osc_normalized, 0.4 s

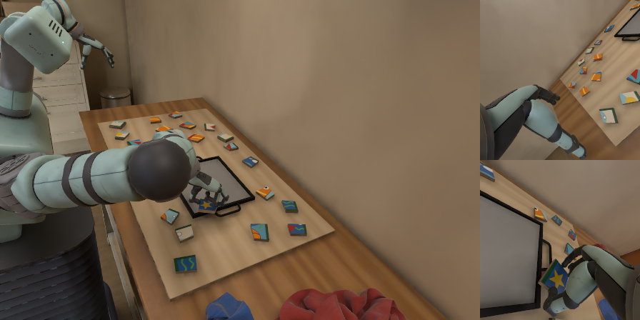R 487 -240 57, 0 0 -100, 81 -58 0, 27, tips 13 12 91, 13 66 92, 6 38 52. L 344 428 240, 0 0 -100, -100 0 0, 81, tips 13 10 103, 18 -89 104, 3 -89 105. Base. Camera 194 -817 627, 46 70 -54, 86 -49 10

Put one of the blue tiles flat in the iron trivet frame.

[-0.008, 0.236, 0.008, -0.003, 0.002, 0.722, 0.71, 0.000, 0.000, 0.000, 0.000, 0.000, 0.000, 0.000, 0.000, 0.000, 0.000, 0.000, 0.000, 0.000, 0.000, 0.000, -1.00, 0.000, 0.000, 0.000, 0.000, 0.000, 0.000, 0.000, 0.000, 0.000, 0.000, 0.000, 0.000]
